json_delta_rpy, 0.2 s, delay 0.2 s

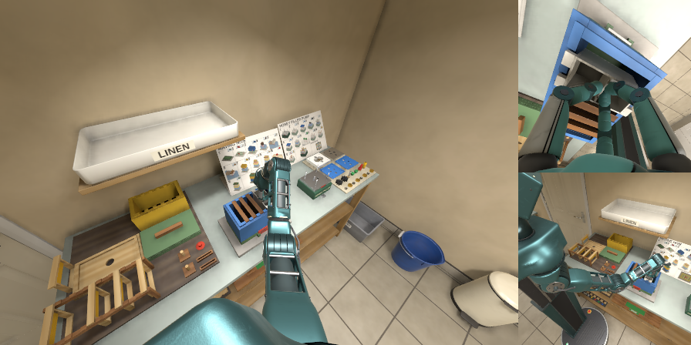R 394 478 1025, -2 2 -100, 1 -100 -2, 1, tips 0 -12 152, 7 4 152, -6 4 152. Base. Head 55 42. Camera 78 69 1641, 43 61 -67, 82 -57 0

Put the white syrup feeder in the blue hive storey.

{"arm": {"position": {"x": 0.3, "y": 0.3, "z": -3.1}, "grip": 0.00}}
